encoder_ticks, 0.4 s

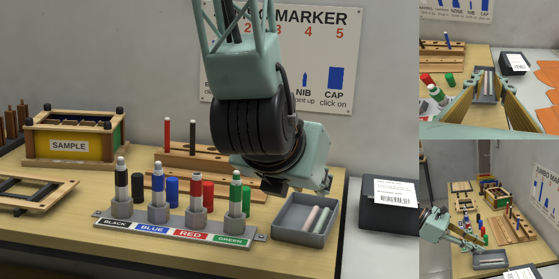R joints 46 49 118 -41 -45 11, 772 -539 110, 81 -17 -56, -21 -98 0, 28. Torso joints 144. Camera -163 -594 508, 92 23 -33, 25 -97 2
2569,2604,3387,1583,1534,2171,28,144

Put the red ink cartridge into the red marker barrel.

2444,2508,3362,1886,1826,2142,28,144
